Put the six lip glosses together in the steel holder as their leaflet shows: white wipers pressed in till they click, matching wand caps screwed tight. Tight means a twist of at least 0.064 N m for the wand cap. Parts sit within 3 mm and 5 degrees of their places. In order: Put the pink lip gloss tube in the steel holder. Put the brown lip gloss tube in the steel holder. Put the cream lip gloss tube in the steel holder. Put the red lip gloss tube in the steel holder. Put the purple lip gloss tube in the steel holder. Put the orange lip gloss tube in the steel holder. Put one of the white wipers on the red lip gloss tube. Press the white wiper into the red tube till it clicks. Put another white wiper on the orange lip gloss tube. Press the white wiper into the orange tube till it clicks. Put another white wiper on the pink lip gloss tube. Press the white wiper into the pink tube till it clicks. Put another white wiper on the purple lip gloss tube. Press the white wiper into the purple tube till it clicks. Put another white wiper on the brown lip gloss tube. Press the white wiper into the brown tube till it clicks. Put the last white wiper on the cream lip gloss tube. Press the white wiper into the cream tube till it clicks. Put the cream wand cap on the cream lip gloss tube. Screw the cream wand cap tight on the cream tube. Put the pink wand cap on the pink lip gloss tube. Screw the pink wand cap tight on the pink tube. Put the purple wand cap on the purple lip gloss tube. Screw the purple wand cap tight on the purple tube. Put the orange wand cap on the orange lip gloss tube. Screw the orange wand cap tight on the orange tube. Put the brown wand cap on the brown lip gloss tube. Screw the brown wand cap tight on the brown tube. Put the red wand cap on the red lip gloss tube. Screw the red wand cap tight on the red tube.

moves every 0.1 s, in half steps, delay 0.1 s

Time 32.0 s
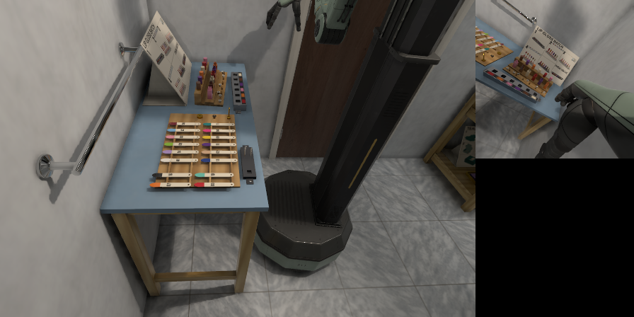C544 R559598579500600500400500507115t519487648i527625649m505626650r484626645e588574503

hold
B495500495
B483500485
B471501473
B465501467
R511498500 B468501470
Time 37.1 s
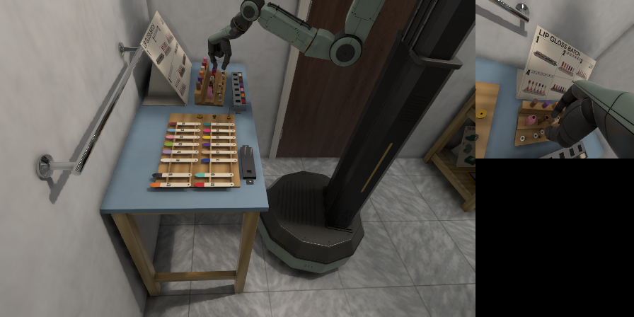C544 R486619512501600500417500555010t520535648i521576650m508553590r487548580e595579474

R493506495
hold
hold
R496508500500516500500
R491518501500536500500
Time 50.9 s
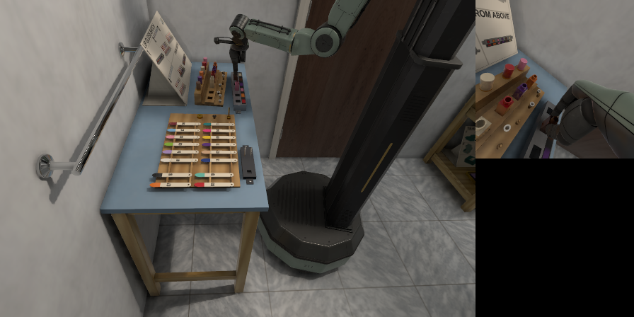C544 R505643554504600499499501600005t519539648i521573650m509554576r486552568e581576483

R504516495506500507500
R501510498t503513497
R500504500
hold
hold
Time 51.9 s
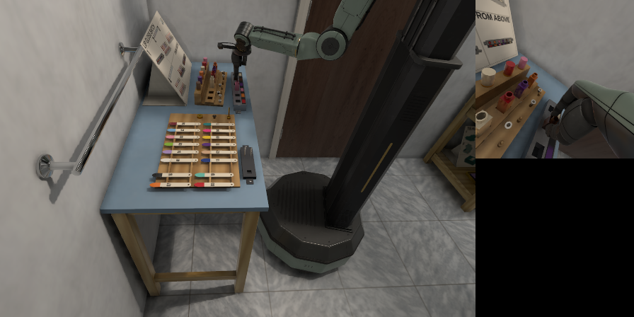C544 R506646553500600503498497600007t520538649i521574650m509554576r486552568e586578480

R500498500500502500500i500501500
R500492500t500499500
R498478499t500498500i499502500
R494466498
R474462485498502499500i500501500m500500502r500499502
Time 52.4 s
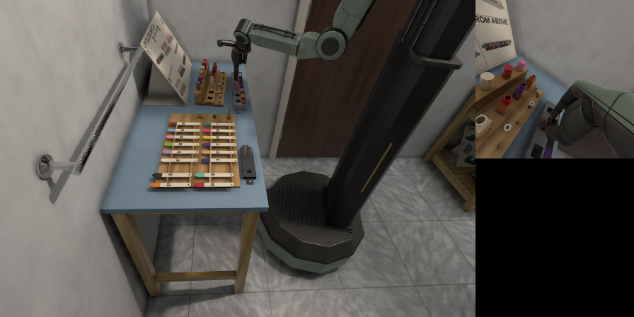C544 R506643553500600503499497600010t520536649i521576650m509554576r486552568e586578480

R450468470498504499500m500497505r500497507
R432484461498506499500m499499508r501497508
R423500455496506498500m499500505r501498508
R422504454496506498500m500500503r500499505
R427504457497504501500m500500503r500500503
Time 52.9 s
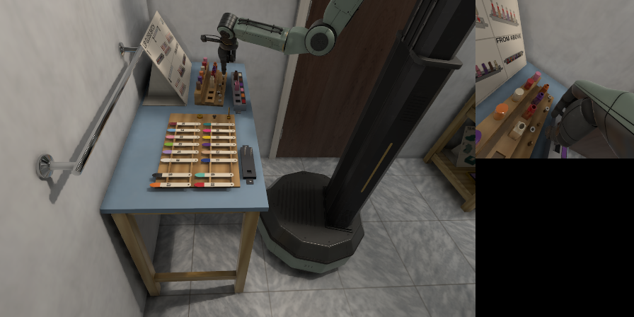C544 R489638544500600501504499600010t519536649i521577650m508552583r487549577e575575482

R443502465497504501500r500500502
R462502477m500500503
R480500490m500500503
hold
Rm500501503
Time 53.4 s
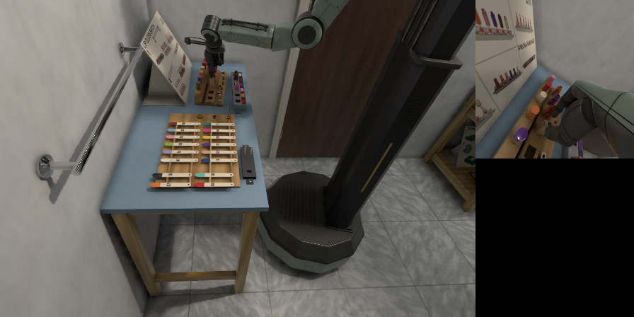C544 R478639537500600500507500600010t520536649i521577650m508552587r487548580e562570482

hold
R500502500
R500516500
R500530500
R500532500
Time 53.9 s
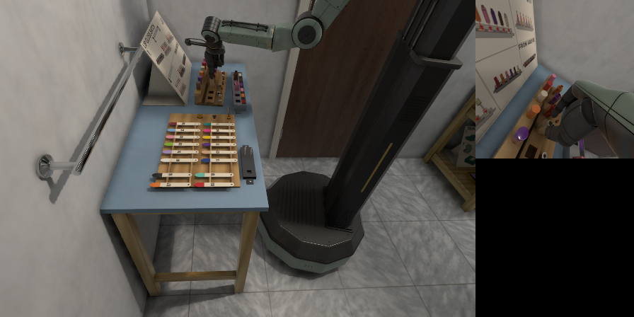C544 R478641537500600500507500600010t520536649i521577650m508553590r487548580e562570483

R500526500
R502514501
R503504499
hold
R500500500
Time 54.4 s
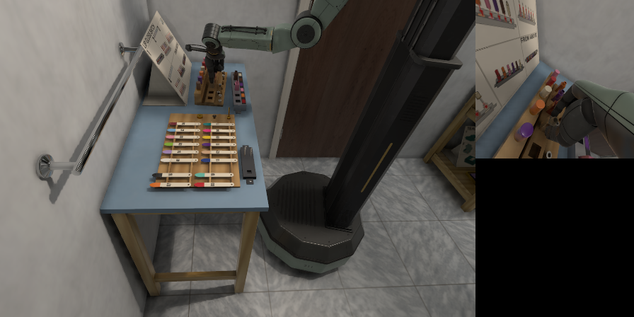C544 R478646537500600500506500600010t520536649i521577650m508553590r487548580e561570483

Rt500501500i500497500
R500502500t500505500i500494500
R500502500
R500502500500498500500t500502500
Rt500504499i501494498m500500499r500500499
Rt501509497i502490496m500499496r500500497
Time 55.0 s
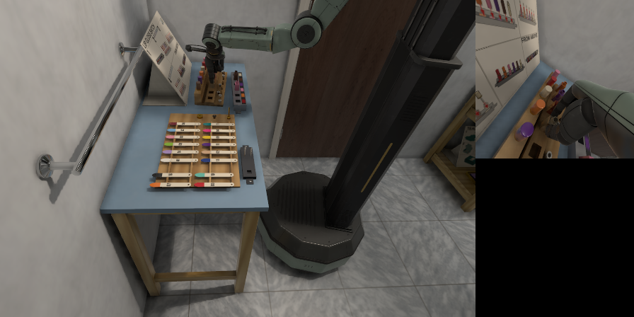C544 R478646537500600500506500600007t519537649i521573651m508553590r487548580e561570483

R500498500500502500500t501513496i502487495r500500496
R500480500i502488496m500500496
R504460502m500500496r500500497
R527456509496500498500m500500496r500500497
R547460522495498496500m500500496r500500497
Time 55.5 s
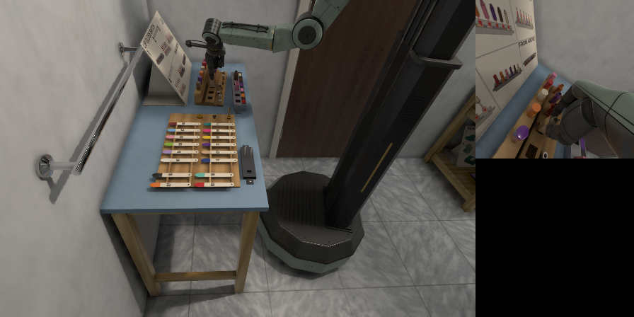C544 R479640537500600500506500600005t519538648i521572650m508552584r487549575e563570482

R555476549494496493500m500500496r500501497
R550492573492494492500t502512497m500500496r500501497
R532502589490494492500
R518500596493494491500m500501497r500501497
R534500584493496491500
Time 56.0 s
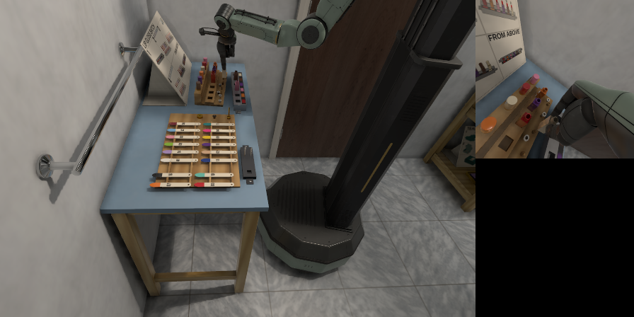C544 R492636555507599492502507600005t520538648i521572650m508552578r487550570e569572488

R555500564493496491500
R555504540494494493500m500501499r500502499
R540510519497496497500
R521508507499498497500
hold
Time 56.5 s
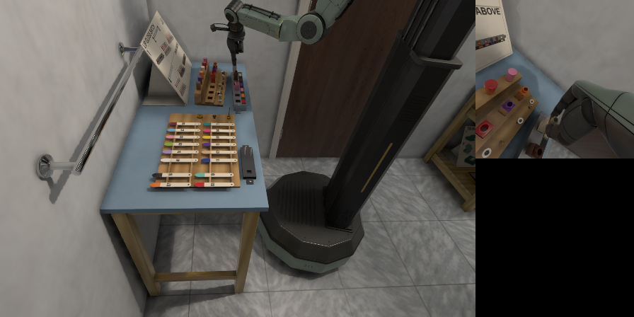C544 R504638567513598487498513599006t520538648i521572650m508554576r487552568e570571495

R498502499501500498500
hold
hold
R501504498501502498500
R501510498503504497500
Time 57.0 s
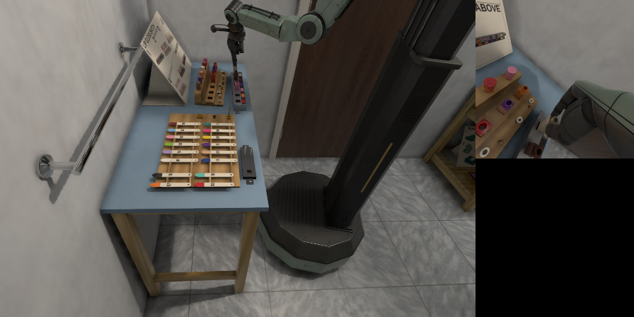C544 R504638567514598487498513599006t520538648i521572650m508554576r487552568e570571495

R500508500
R497504501501502498500
R496502505
R492500508
R496502505503500503500
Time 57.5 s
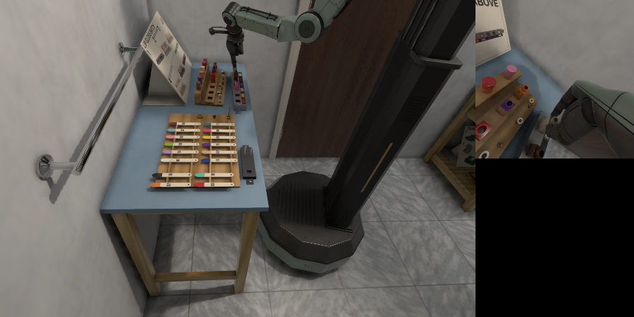C544 R503640568516598488501512599006t520538648i521572650m508554576r487552568e568570495

R503506497506500507500
R513512490512500514500
R516518487515500517500
R514524486514500514500
R508522490511500511500
